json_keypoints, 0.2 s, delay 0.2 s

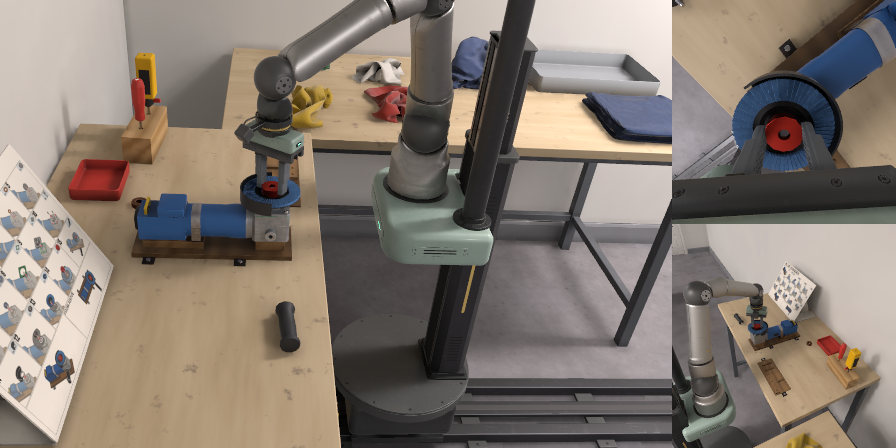R 402 280 149, 0 -1 -100, 84 -54 0, 38. Camera 419 1464 847, -11 -83 -55, -99 7 8
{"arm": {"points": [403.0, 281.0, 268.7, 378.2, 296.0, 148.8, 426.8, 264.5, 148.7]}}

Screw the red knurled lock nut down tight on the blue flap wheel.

{"arm": {"points": [403.4, 280.4, 267.7, 401.3, 290.2, 147.7, 403.7, 270.2, 147.8]}}
